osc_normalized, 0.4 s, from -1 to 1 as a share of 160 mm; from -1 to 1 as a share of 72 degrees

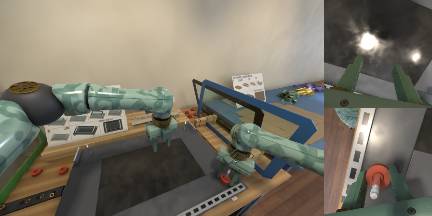R 434 -262 72, -19 17 -97, 67 74 -1, 36. L 502 3 186, 0 1 -100, 45 -90 -1, 50. Base. Head 0 30. Camera 192 0 546, 87 0 -50, 0 -100 0

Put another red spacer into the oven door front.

[-0.004, 0.001, -0.033, 0.000, 0.002, 0.001, 0.09, 0.000, 0.000, 0.000, 0.000, 0.000, 0.000, 0.10, 0.000, 0.000, 0.000, 0.000, 0.000]
